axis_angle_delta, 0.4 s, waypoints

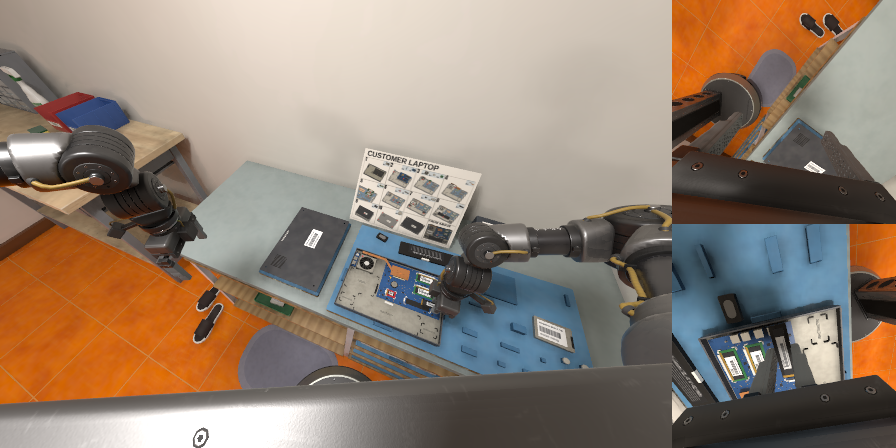R 340 -317 905, 0 0 -100, -91 42 0, 21. L 440 341 1089, 0 0 -100, 100 0 0, 110. Base. Camera 126 -8 1582, 62 -3 -78, -5 -100 0

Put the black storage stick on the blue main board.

right position: 1.9 3.3 -1.3; rotation: 0.86 -0.42 0.29 0.1; gripper: 1.2
left position: 0.0 -0.2 0.1
base: 0.0 0.0 0.0
